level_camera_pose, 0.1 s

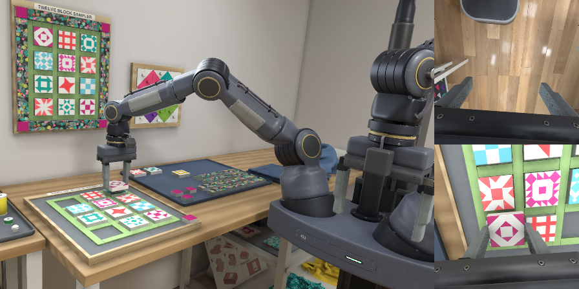R -286 355 1027, 0 100 0, -70 0 -72, 56. L 267 192 499, 0 100 0, 70 0 -71, 110. Base. Camera 421, 2 19 98, 100 -9 0
R428589507500600500430500428056 L567548375500600500570500429110 B500500500

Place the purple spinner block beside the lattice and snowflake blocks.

R426590503500600499430500428051
